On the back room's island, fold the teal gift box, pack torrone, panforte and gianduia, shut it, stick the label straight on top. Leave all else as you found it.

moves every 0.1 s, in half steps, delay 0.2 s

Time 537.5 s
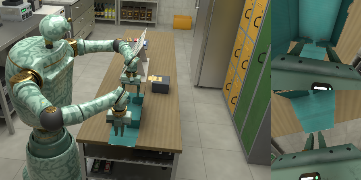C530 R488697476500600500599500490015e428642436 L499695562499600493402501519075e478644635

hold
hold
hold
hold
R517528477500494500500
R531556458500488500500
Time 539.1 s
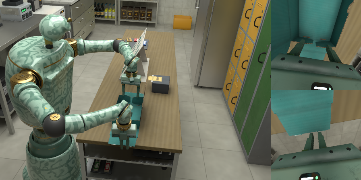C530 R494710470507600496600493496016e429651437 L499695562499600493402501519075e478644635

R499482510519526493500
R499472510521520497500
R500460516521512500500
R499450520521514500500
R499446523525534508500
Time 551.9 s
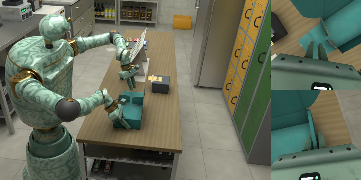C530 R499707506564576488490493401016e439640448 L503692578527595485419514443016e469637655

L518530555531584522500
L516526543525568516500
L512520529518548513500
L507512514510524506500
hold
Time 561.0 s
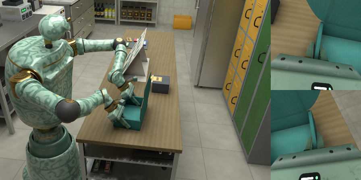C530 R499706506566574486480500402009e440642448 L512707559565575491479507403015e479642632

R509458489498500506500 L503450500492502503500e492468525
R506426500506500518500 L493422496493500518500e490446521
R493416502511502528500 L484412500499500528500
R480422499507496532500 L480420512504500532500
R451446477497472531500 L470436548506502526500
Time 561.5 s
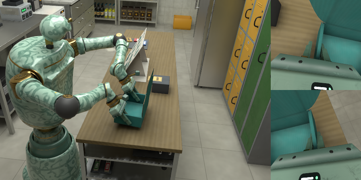C530 R500696504558580487479499402011e438635447 L511696558557581488478500402026e477635635

R424464453485446527500 L457448587507504516500
R407474439481430526500 L442458608507506511500
R407476439479428524500 L433466609505506510500
R409480438478428526500 L432472610505506510500
R409480438478428526500 L429474610507506511532
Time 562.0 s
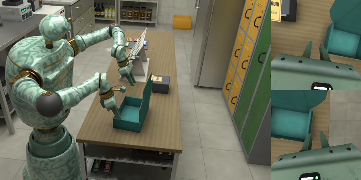C530 R484684495539592497519489402026e426626437 L501681577542590491475502403026e469624650

R406478438478428526500 L428474609507506511500
R410478442479430524500 L432476607507506511500
R428484452483444520500 L448480610507506511500
R451490466487460515500 L462484615507506511500
R473494482492478509500 L466490623507506511500
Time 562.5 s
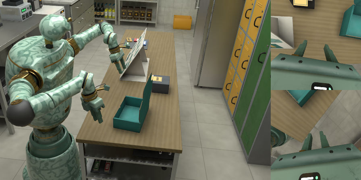C530 R461678479521598498575483436026e406627424 L484674605534594493469504405058e447627676

R490498494 L460494629507504511500
L462498633508504509500
L469502634508504509500e405570519
L485506635e418566509
L499508633e432556502
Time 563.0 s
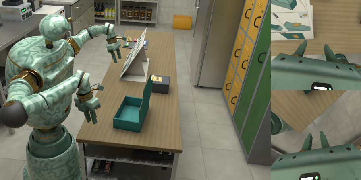C530 R456677476516599496584485447026e400627422 L475671637526596496464506407058e419643690

L507510633502500501500e453542497
L512510631e467534495
L512512634e477520496
L513512632
L512512634
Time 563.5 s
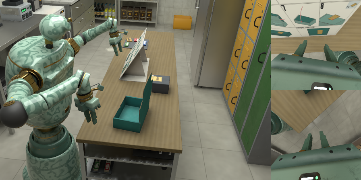C530 R456677476516599496584485447026e400627422 L476673671524597496463505407058e404657691

L511510628
L508508602
L506506573
L503504539
L501502514
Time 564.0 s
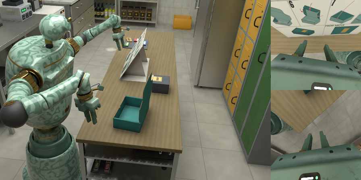C530 R456677476516599496584485447026e400627422 L479676701524597496463505407058e403658691

hold
hold
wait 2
L499498502
L495496503
hold
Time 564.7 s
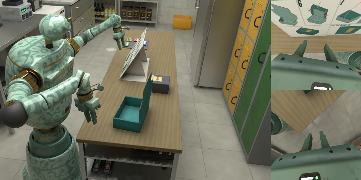C530 R456677476516599496584485447026e401627422 L480676705524597497463506407058e404657691

hold
hold
hold
B500503501
B500509502
B500516502
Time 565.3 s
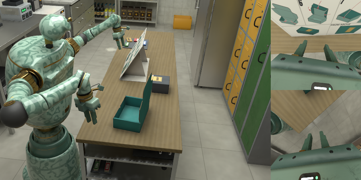C530 R456677476516599496584485447026e401627422 L479676705524597497463506407058e404657691

B499523503
B499529503
B499535504
B499540505
B499545506
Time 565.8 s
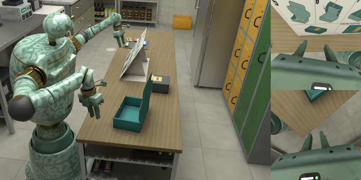C530 R459677487516599497584485448026e403627432 L479676717524597497464506407058e404657700

B499548506
B498552506
B498554507
B498556507
B498558507
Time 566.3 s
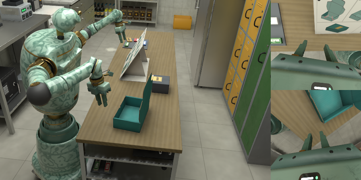C530 R465677514516599497585485450026e410627456 L480676744524597498466506406058e406657724

B498559507
B499558508
B499556507
B498555507
R498500499 B498552506
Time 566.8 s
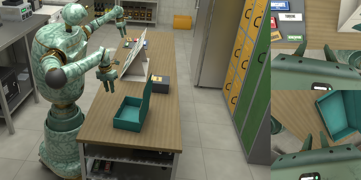C530 R471677546516599497586485452026e418627487 L481676777524597498469506405058e407657755

B499548506
B499543505
B499539505
B499533504
B499527504
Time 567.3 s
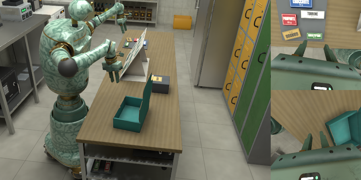C530 R476677573516599497587485454026e424627514 L481676804524597499471506405058e407657781

B499521503
B500515502
B500508501
hold
hold
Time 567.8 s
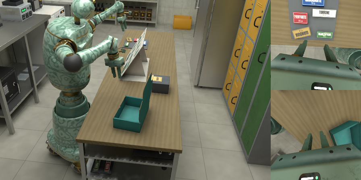C530 R478677586516599498588485455026e427627528 L480676817525597499472506404058e406657795

hold
hold
hold
L518508492500522500500
L537520482499546502500
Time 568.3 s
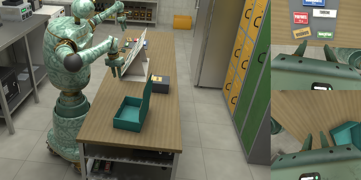C530 R478677586516599498588485455026e427627528 L480676817524597499472506404058e406657796

L557532473497570503500
L570540468497584503500
L577544466499594502500
L577544466499596502500
L577542466499596502500
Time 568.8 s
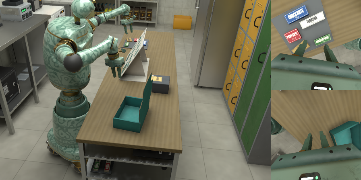C530 R478677586516599498588485455026e427627528 L493683811517597485427503432058e415652796

L574540466499592502500
L563534470498576499500
Re501500498 L545524478498552499500e573498470
L522512490500526500500
hold
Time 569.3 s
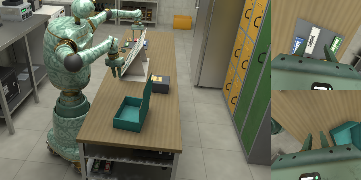C530 R478677586516599498588485455026e427627528 L511694802500597476400500502058e441635791

hold
hold
L498520493500502500493
L500542487500504500500
L499560489
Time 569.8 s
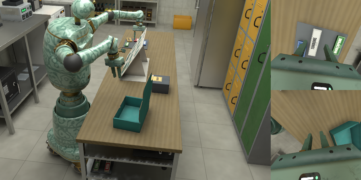C530 R478677586516599498588485455026e427627528 L512695801498597476400500510058e446636789

L499560492498502499493
L501540496
L503516500501500498500
hold
L500500500
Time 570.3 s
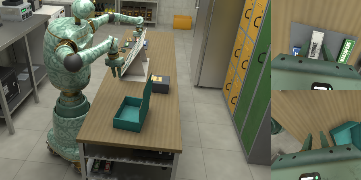C530 R478677586516599498588485455026e427627528 L513708799497597475401500512045e447640789

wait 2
L500500500500500500497
hold
L500500500500500500497
L500500500498500499497
hold
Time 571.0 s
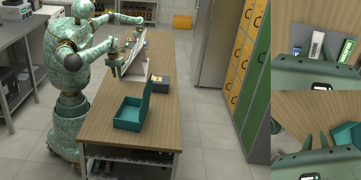C530 R478677586516599498588485455026e427627528 L513708799497597476401500512042e447640789

L498500499500500500497
hold
L500500500500500500497
hold
L500500500500500500497
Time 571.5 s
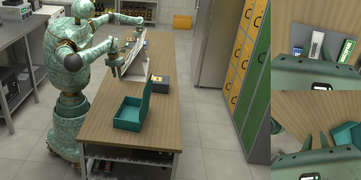C530 R478677586516599498588485455026e427627528 L513708799497597476401500512035e447640789

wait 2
L500474500
L496446499
L484418494
L467406490501494498500
L440414480502474494500
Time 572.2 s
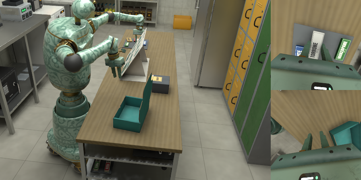C530 R478677586516599498588485455026e427627528 L512701799497597476401500512035e446639789

L414434474506456490500
L400450469509446489500
L398454465509442489500
L397454464508442488500
L398456468508444488500
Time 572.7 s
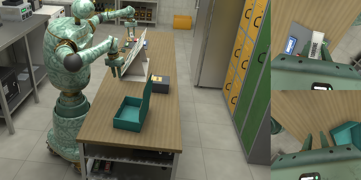C530 R478677586516599498588485455026e427627528 L494682793512598484402508481035e421647797

L419466475507456492500
L442476482504468495500
L469488490500484500500
L488496495499494502500
hold
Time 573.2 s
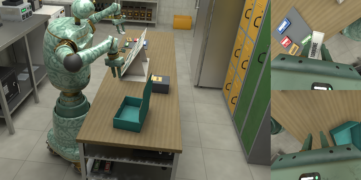C530 R478677586516599498588485455026e427627528 L474673787525597498418520446035e398656795

hold
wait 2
B500498500
B500492499
B501483498
B501474496
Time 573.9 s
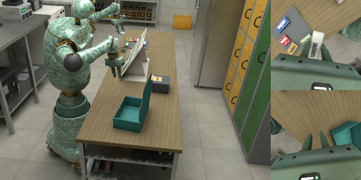C530 R478677586516599498588485455026e427627528 L473673786524597497419519445035e397655794

B502466495
B502459494
B502452494
B502446493
B502440492
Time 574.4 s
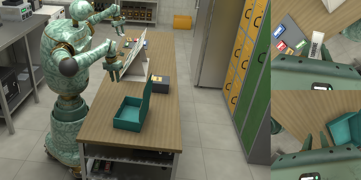C530 R476677570516599497587485454026e424627513 L474673771524597497418518446035e398655780

B503437491
B503434491
B503434491
B502434492
B502435492
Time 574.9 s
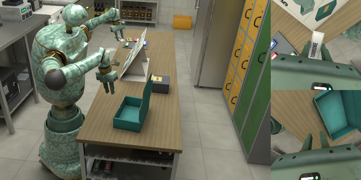C530 R471677536516599497586485451026e417627480 L474673737524597496416518448035e398655748

B503438492
B503443492
B502447493
B502453494
B502460494
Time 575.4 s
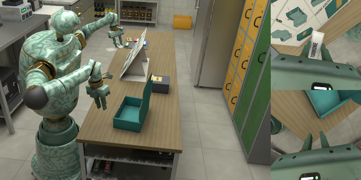C530 R464677501516599497584485449026e409627447 L474673701524597495415519451035e398655715

B501468495
B501477497
B501486498
hold
hold
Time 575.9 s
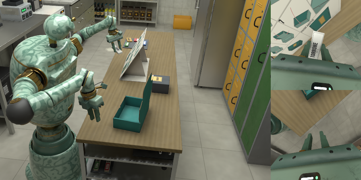C530 R459677480516599497583485447026e403627427 L473673680524597495414519453035e397655695

hold
hold
hold
L499496470
L499494436
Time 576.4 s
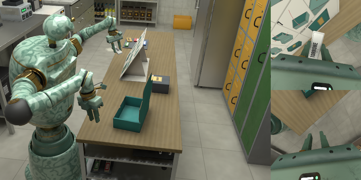C530 R459677479516599496583485447026e403627425 L473673679524597495414519453035e397655694

L499492399e527478505
L499490378e550472506
L504490366e573464504
L512492366e596456498
L529494359e625448486
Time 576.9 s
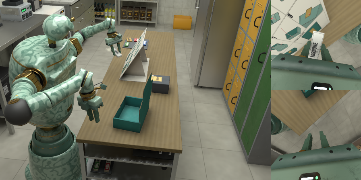C530 R459677478516599496583485447026e403627425 L473672660524597495414519453035e403651695

L540498358497498500500
L537502361494486500500
L524504368490472502500
L511506370489464501500
L504508372489462501500
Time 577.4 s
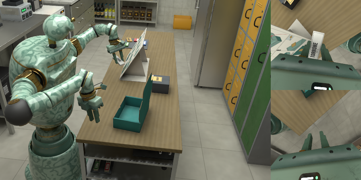C530 R459677478516599496583485447026e403627425 L480671624524597496416518449035e435638689

L511510370489462501500e607452402
L523512369487462502500
L528514369487462502500
L528514369489462501500
L529514367489460501500
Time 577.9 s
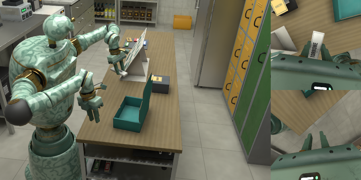C530 R459677478516599496583485447026e403627425 L483674591524597495437512423035e464626666

L529514367489460501500
L529514367489462501500
L529514367489464501500e525502369
L529514367492476501500e516514374
L531516366e507524369
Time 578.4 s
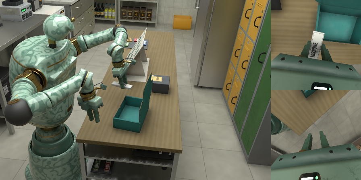C530 R459677478516599496583485447026e403627425 L491679557523597496468504405035e479621631

L530520370
L527530376
L523534406
L515534439
L509520474
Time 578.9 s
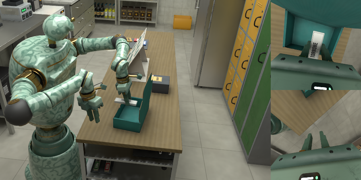C530 R459677478516599496583485447026e403627425 L498684523523597496478501402035e480627598

L504508493
hold
hold
hold
hold
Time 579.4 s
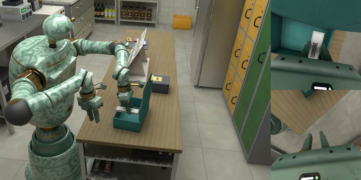C530 R459677478516599496583485447026e403627425 L500689515523597495478500402035e478631590

L502510491
L504524483500504500500
L504542483
L506556490498504499500
L505564497
L504564498
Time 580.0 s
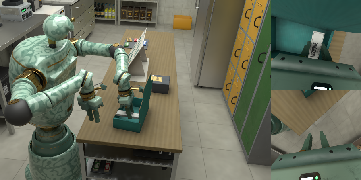C530 R459677478516599496583485447026e403627425 L501696512523597494476500403035e478635587

L504550498
L503534500500500500505
L500518500
hold
hold
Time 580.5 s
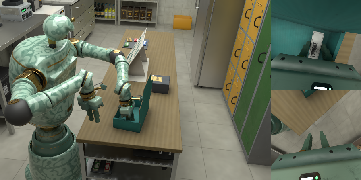C530 R459677478516599496583485447026e403627425 L502709512523597494475500403040e478644586

hold
L497468503
L493434505
L492398512
L492384525
L499406565
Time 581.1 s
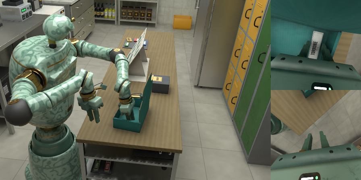C530 R459677478516599496583485447026e403627425 L501703512523597494475500403040e478641587

L508438604
L516468632
L518482639502500501538
L516490638
L515490639
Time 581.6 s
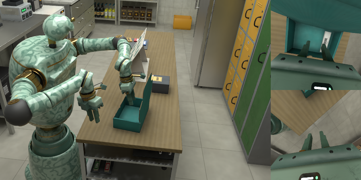C530 R459677478516599496583485447026e403627425 L503683531524597493475499403040e482627607

L502490639
L485486637
L462482631
L441480624
L428480620
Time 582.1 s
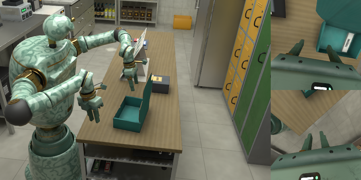C530 R459677478516599496583485447026e403627425 L504680566524597493475499403078e478626642

L425480618503502500500
L425480618506512500500
L430480619508524499500
L450482620510528501500
L470486621510528501500
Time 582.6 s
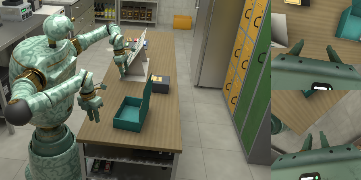C530 R459677479516599496583485447026e403627425 L488674597525597493472500404078e459627672

L476492627511530502500
L471496633511530499500
L460500639511528499500
L453502644511528499500
L469506644511530499500e386568507
